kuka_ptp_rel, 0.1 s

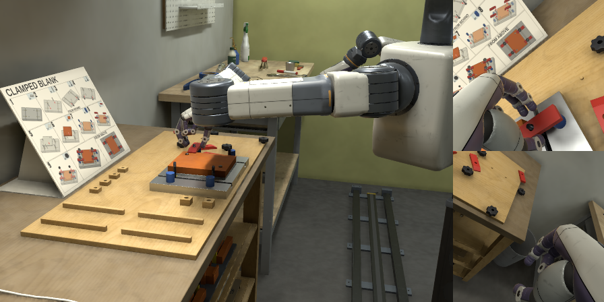R joints 81 72 -70 123 75 -65 29, 505 -248 161, 4 3 -100, 91 41 5, 17, tips 15 25 124, 15 69 125, 6 43 74, -10 41 66, -22 39 59. L joints 82 46 -85 103 46 -91 89, 609 253 79, 2 3 -100, -83 -55 -3, 33, tips 15 -23 125, 24 -71 125, 6 -71 125, -10 -41 65, -21 -39 59. Torso joints 664. Base. Camera -495 1221 494, 68 -68 -29, -70 -71 3

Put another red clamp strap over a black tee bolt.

R: GRIP(16.5)
L: PTP_REL {A1 0.62, A2 0.58, A3 0.54, A4 0.44, A5 0.80, A6 1.35, A7 -2.96}
L: GRIP(34.2)
